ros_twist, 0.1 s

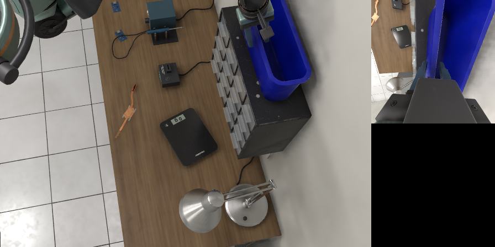R 551 269 1481, 20 19 -96, 68 68 28, 31. Camera 695 -364 2342, -18 35 -92, 83 55 4

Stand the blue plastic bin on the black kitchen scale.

twist: {linear: {x: 0.000, y: 0.000, z: 0.000}, angular: {x: 0.00, y: 0.00, z: 0.00}}
gripper: {position: 0.000}
